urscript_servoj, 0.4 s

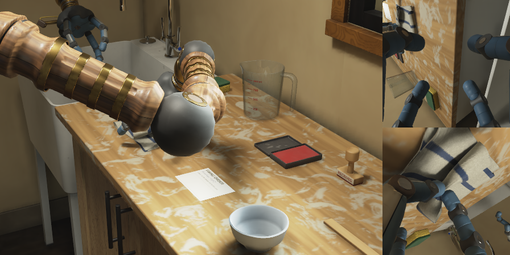R joints 43 67 -97 106 88 -57 -37, 612 40 947, -5 62 -78, -7 78 62, 0, tips 0 -16 177, 115 0 177, 0 3 178, -116 0 177. L joints 12 100 129 85 -105 -105 -134, 564 481 1007, 0 -79 -62, -71 44 -56, 85, tips 0 52 178, 52 0 179, 0 -52 179, -52 0 179. Torso joints 395. Camera -22 -1371 1635, 41 81 -42, 89 -46 -1
servoj([0.7507, 1.1659, -1.6982, 1.8438, 1.5281, -0.9997, -0.6500]) # right
rq_move(255) # right
set_thumb([0.000, -0.016, 0.177]) # right
set_index([0.115, 0.000, 0.177]) # right
set_middle([0.000, 0.003, 0.178]) # right
set_ring([-0.116, 0.000, 0.177]) # right
servoj([0.2167, 1.7434, 2.2533, 1.4778, -1.8333, -1.8313, -2.3308]) # left
rq_move(145) # left
set_thumb([0.000, 0.052, 0.178]) # left
set_index([0.052, 0.000, 0.179]) # left
set_middle([0.000, -0.052, 0.179]) # left
set_ring([-0.052, 0.000, 0.179]) # left
set_torso([0.395])

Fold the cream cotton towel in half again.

servoj([0.8263, 1.1187, -1.7106, 1.8245, 1.5831, -0.9872, -0.7729]) # right
set_thumb([0.000, -0.003, 0.170]) # right
set_index([0.116, 0.000, 0.177]) # right
set_middle([0.000, -0.017, 0.163]) # right
servoj([0.2157, 1.7450, 2.2522, 1.4779, -1.8339, -1.8320, -2.3290]) # left
set_index([0.053, 0.000, 0.179]) # left
set_torso([0.394])
